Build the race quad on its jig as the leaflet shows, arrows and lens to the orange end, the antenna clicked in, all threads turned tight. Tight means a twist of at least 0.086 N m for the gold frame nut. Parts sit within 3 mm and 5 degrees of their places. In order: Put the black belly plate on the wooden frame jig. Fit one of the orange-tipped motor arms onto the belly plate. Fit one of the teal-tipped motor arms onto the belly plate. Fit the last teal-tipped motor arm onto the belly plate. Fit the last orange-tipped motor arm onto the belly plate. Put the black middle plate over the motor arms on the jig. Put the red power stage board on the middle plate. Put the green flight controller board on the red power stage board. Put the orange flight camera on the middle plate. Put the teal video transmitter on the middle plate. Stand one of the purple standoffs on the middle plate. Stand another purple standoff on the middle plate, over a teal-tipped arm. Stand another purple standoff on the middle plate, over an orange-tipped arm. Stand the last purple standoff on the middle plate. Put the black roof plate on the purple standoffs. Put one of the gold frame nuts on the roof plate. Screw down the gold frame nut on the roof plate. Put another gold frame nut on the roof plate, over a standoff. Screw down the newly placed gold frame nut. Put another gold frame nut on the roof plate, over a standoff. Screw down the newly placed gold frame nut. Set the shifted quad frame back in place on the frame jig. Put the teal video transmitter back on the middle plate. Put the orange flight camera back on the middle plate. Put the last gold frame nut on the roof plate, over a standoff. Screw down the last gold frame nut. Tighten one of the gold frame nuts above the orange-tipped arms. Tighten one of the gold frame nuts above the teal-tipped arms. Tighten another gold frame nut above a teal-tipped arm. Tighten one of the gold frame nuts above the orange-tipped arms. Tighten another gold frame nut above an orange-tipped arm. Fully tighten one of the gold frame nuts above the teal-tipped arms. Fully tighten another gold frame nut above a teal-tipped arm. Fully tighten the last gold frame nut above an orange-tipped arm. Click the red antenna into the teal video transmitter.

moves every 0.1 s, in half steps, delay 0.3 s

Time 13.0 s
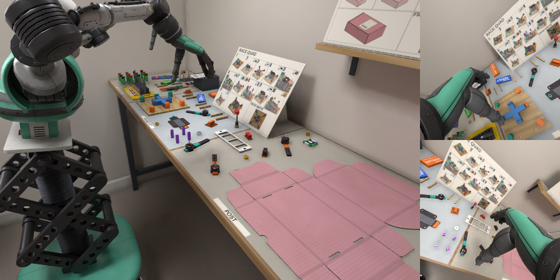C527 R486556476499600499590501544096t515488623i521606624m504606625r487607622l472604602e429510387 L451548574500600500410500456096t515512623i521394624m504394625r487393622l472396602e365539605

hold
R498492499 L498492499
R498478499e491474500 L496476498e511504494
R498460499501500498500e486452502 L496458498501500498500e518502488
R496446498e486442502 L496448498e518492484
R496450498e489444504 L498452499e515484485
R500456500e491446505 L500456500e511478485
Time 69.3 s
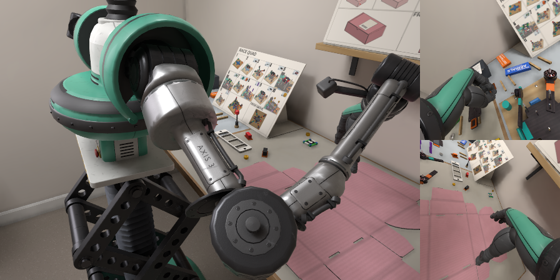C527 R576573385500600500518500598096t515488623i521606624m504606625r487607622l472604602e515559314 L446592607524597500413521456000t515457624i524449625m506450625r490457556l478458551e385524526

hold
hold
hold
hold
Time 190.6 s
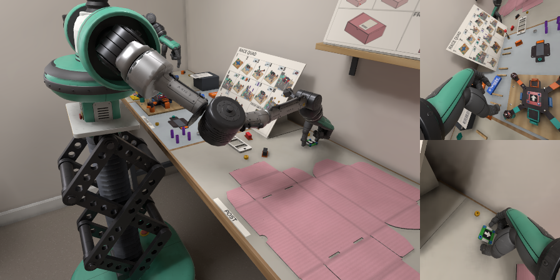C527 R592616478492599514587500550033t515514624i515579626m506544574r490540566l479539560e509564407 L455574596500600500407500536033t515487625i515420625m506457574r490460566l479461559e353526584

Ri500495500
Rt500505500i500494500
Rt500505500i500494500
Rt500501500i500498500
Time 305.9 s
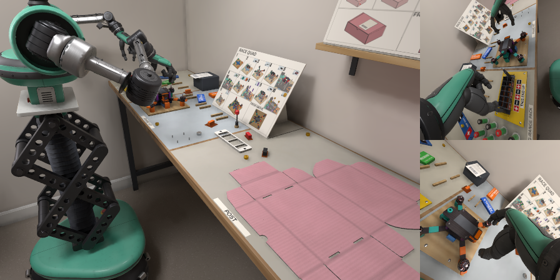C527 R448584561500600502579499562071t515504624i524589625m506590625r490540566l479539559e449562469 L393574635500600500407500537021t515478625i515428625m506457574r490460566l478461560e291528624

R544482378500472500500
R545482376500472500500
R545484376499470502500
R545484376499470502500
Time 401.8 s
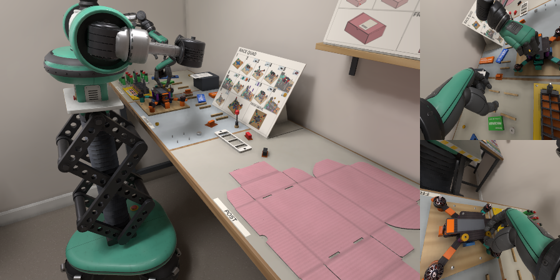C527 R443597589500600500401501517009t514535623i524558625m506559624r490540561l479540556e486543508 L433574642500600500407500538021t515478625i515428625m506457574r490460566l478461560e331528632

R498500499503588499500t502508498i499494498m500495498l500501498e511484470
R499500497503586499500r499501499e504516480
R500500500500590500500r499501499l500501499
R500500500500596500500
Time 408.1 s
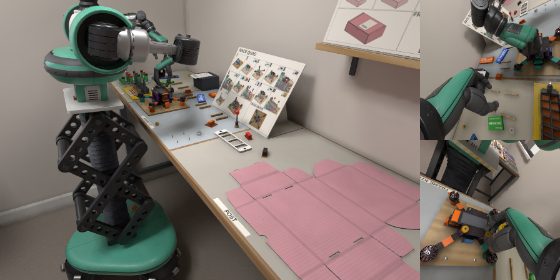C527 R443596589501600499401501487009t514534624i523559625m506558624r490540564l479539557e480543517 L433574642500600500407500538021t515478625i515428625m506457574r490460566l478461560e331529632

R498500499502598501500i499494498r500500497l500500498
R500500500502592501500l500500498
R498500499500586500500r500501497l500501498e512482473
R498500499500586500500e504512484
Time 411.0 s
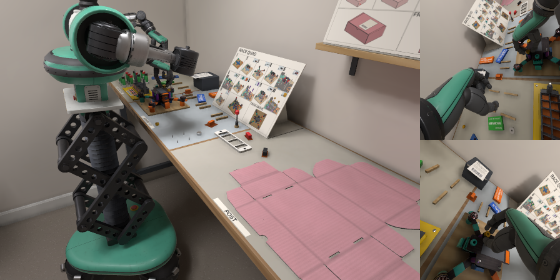C527 R443596589500600500591500541016t514531624i524563625m506561624r490543556l478541551e478552516 L433574642500600500407500538021t515478625i515428625m506457574r490460566l478461560e331528632

R500498500500474500500r500500504
R501500498500448500500r500500502l500500502e535478464
R501500498500418500500r500500502
R501498498500398500500
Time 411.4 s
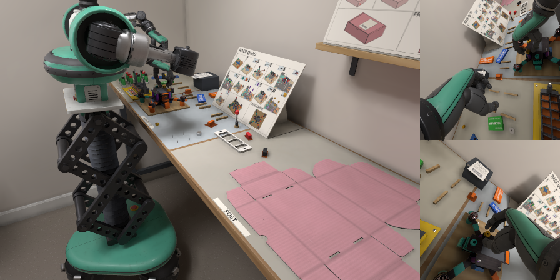C527 R443596589500600500591500542021t515529624i524565625m506565625r490541563l479540556e478552515 L433574642500600500407500538021t515478625i515428625m506457574r490460566l478461560e331528632

R502498496499390502500r500499501l500500502e549468417
R502500496501390503500
R501498498501396503500
R500498500502404501500l501499501e518456471
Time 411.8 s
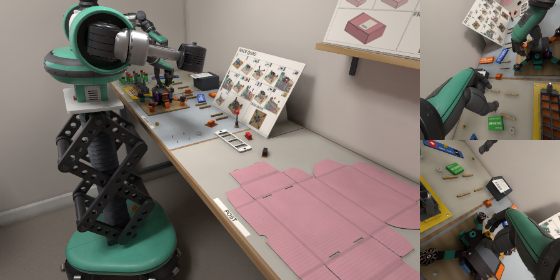C527 R443596589501600499555500583022t515528624i524565625m506565625r490541565l478540558e487547504 L433574642500600500407500538021t515478625i515428625m506457574r490460566l478461560e331529632

R501498503502410501500
R503498504501412503500
R502498501501412503500
R500498500501412503500
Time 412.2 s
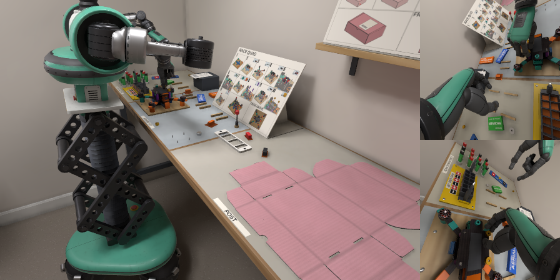C527 R443596588501600499482501598022t515528624i524565625m506565625r490540566l478539559e493539493 L433574642500600500407500538021t515478625i515428625m506457574r490460566l478461560e331529632

R500498500500408500500
R499500502500400500500
R497500501500392500500e459510582
R497500501500388500500
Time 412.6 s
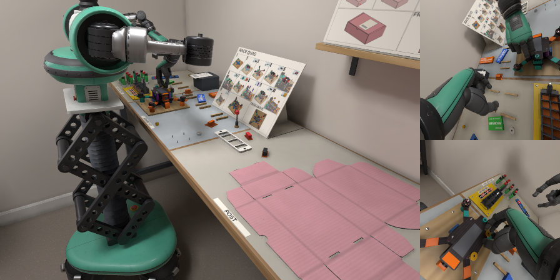C527 R443596588500600500426500567022t515528624i524565625m506565625r490540566l479539560e492540496 L433574642500600500407500538021t515478625i515428625m506457574r490460566l478461560e331529632

R499498502500390500500
R497500501500408500500e443482581
R499498502499430497500
R502498501499458497500e471480534
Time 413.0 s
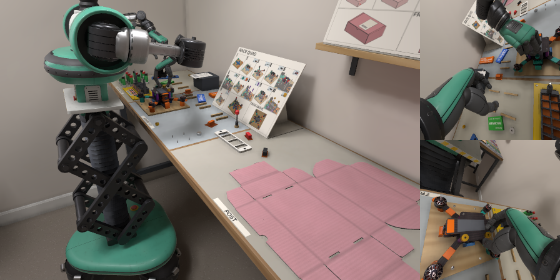C527 R443596589500600500400500497022t515528624i524565625m506565625r490540566l479539560e483543512 L433574642500600500407500538021t515478625i515428625m506457574r490460566l478461560e331529632

R501500498
hold
hold
R500502500t500501500i500498500m500498500
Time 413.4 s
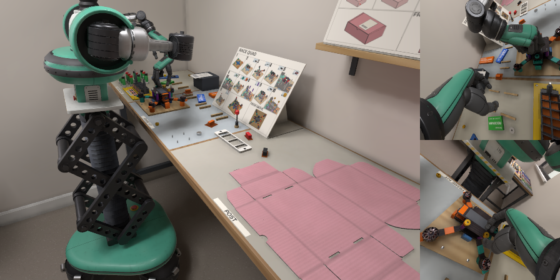C527 R443596589499600500416500447022t515528624i524565625m506565625r490540566l479539560e474540525 L433574642500600500407500538021t515478625i515428625m506457574r490460566l478461560e331529632

Rt500504500i500495500m500495500
R500502500m500495500
Rt500504500i500495500m500495500
Rt500501500i500495500m500496500
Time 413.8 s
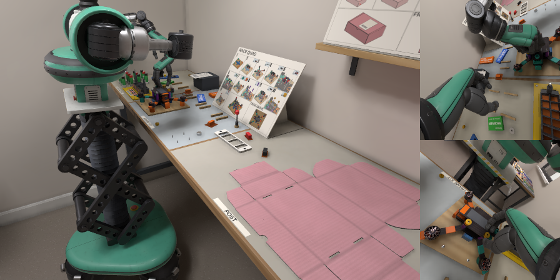C527 R443596589500600500416500446021t515529624i524565625m506565625r490540566l479539560e474539525 L433574642500600500407500538021t515478625i515428625m506457574r490460566l478461560e331529632

R498500499500504500500t500503499i500499499m500499499l500500499
R498500499500522500500t500507498i499498499m500498498r500501498l500500498
R501500498500548500500t501509497m500498498r500500497l501500497
R501500498500576500500t501506498m500499499r500500497e551508434
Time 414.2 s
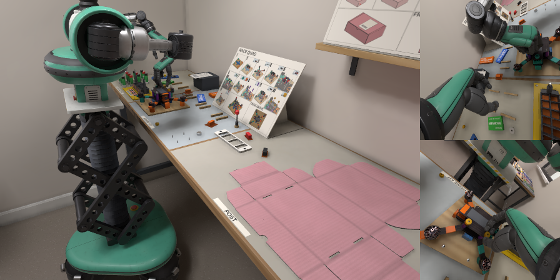C527 R443596589500600500416500446012t515532624i524558626m506558626r490540566l479539560e474540525 L433574642500600500407500538021t515478625i515428625m506457574r490460566l478461560e331529632

R501498498502600501500t501506499i500497499m500498500r500500497l501501497
R501498498502610501500t502507499i500496499m500497500r500500497e560498408
R501498498502610501500t502508498m499496499r500500497l500500498
R501498498502604501500i499496499r500500497l500500498
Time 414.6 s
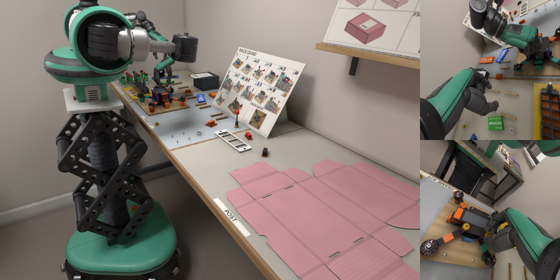C527 R443597589501600500403500476009t515534623i523558625m506557624r490540563l479539557e480541518 L433574642500600500407500538021t515478625i515428625m506457574r490460566l478461560e331529632

R501500498500598500500t502509497i499494498m500494497l500500498
R498500499500592500500m500494498r500501498l500501498
R498500499502586501500r500501498e511486470
R499500497502584501500e503532477
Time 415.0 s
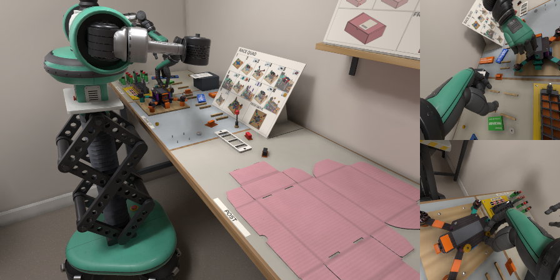C527 R443597589500600500415501553007t515535624i524558625m506557625r490540559l479539554e491539500 L433574642500600500407500538021t515478625i515428625m506457574r490460566l478461560e331529632

R499500497501588498500m500495498r499501499l500501499e495548493
R498500499501594498500
R497500501501602498500
R499500502501610498500r500502499l500501499
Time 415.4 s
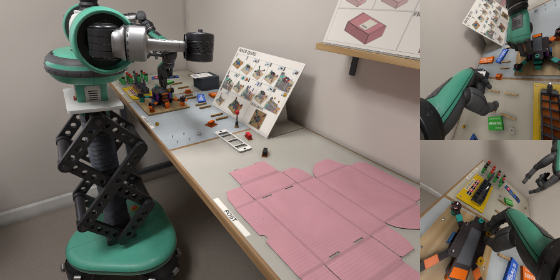C527 R443597589499600499464500593006t515535624i524557625m506557625r490541557l479540552e493537493 L433574642500600500407500538021t515478625i515428625m506457574r490460566l478461560e331529632

R499498502501612498500e459530578
R499498502499612497500
R499498502499598497500e447524578
R497498501499576497500
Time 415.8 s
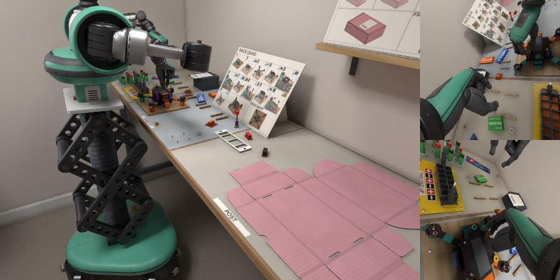C527 R443596589499600500536500593007t515535623i524557625m506557625r490542556l478541551e489545499 L433574642500600500407500538021t515478625i515428625m506457574r490460566l478461560e331529632

R498498499499548497500
hold
R501498498498506499500t501507499i498496499
Rt501505499m500496498
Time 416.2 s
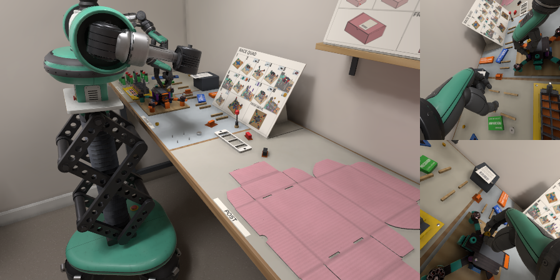C527 R443596589499600501588500548007t515535624i524557625m506557625r490543556l478542551e480551514 L433574642500600500407500538021t515478625i515428625m506457574r490460566l478461560e331529632

hold
Rm500497498
Rt500503499i500498499m500498499
Rt500501500i501500500m500500501
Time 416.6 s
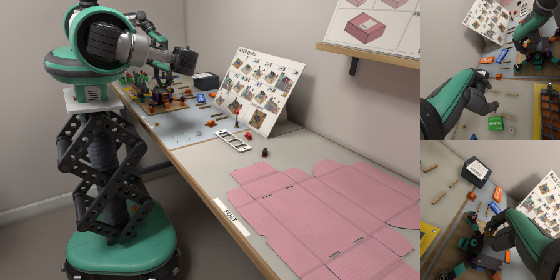C527 R443596589500600500592500539007t515535624i524557625m506557625r490543556l478542551e478552516 L433574642500600500407500538021t515478625i515428625m506457574r490460566l478461560e331529632

R500498500t500499500i500501500m500501500
Rt500498500i500502500m500502500
Rt500498500i499502500
Rt500497500i500504500m500503500
Rt500496500i500505500m500506500r500500503l500499501
Rr500498506l501498505
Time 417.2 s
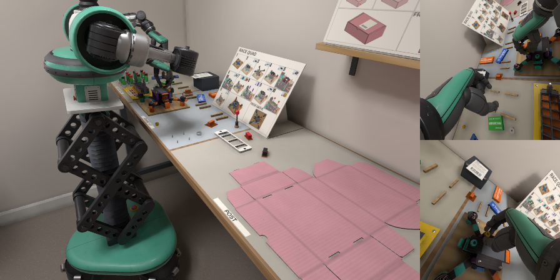C527 R443596589500600500592500539011t515532624i524559625m507559625r490543556l478542551e478552516 L433574642500600500407500538021t515478625i515428625m506457574r490460566l478461560e331529632

Ri500503500r500499504l500498504
Rr500498505l500500504
R500498500500486500500r500499504l500499504
R500498500500462500500r500498503l501499504
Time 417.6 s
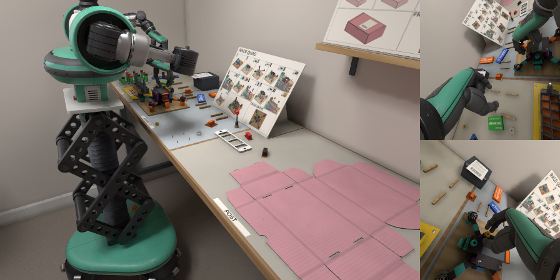C527 R443596589500600500592500539021t515529624i524564625m507564625r490542560l479540554e478552516 L433574642500600500407500538021t515478625i515428625m506457574r490460566l478461560e331529632

R501500498500434500500r500500502e543472453
R502500496500408500500r500500502
R501498498500394500500l500500501
R501498498501388503500e543472419
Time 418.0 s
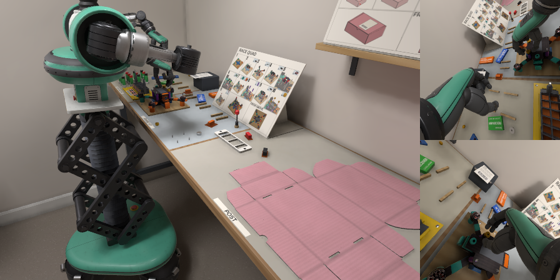C527 R443596589500600500583500556022t515528624i524565625m507565625r490540565l479539559e480551514 L433574642500600500407500538021t515478625i515428625m506457574r490460566l478461560e331529632

R501498498501392503500
R501498498501400503500e522464455
R500500500502406501500e514456478
R501498503502410501500
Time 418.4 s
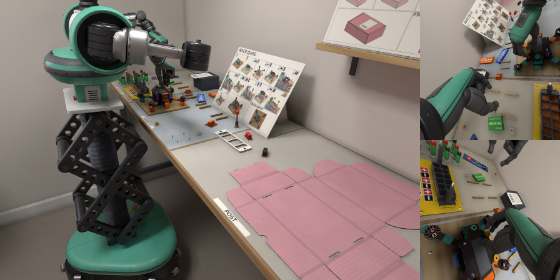C527 R443596589500600499520501598022t515528624i524565625m507565625r490540566l479539560e490544499 L433574642500600500407500538021t515478625i515428625m506457574r490460566l478461560e331529632

R501496503501412503500
R501498503501412503500
R500498500501410503500
R500500500500404500500
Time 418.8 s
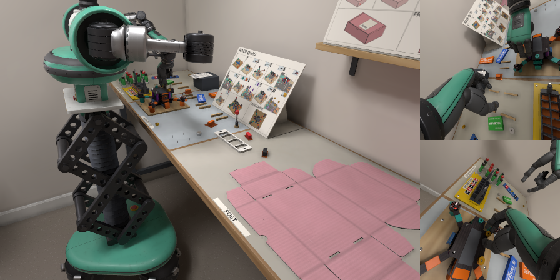C527 R443596588501600499453501588022t515528624i524565625m507565625r490540566l479539560e493536493 L433574642500600500407500538021t515478625i515428625m506457574r490460566l478461560e331528632

R499500502500396500500
R497500501500390500500e454508587
R497498501500388500500
R499498502500394500500
